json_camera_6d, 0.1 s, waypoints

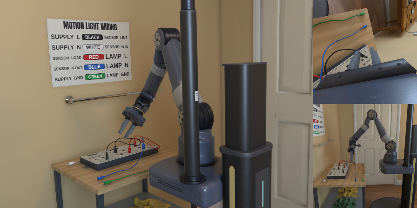R -155 140 1497, -49 81 -31, -60 -57 -56, 33. Base. Camera 516, -4 -99 -15
{"arm": {"position": [-0.155, 0.140, 1.497], "rotation": [0.633, 0.096, -0.768, -0.595, -0.574, -0.563], "gripper": 0.033}, "base": [0.000, 0.000, 0.000]}

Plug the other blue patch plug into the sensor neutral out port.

{"arm": {"position": [-0.184, 0.167, 1.460], "rotation": [0.434, -0.092, -0.896, -0.760, -0.571, -0.310], "gripper": 0.033}, "base": [0.000, 0.000, 0.000]}
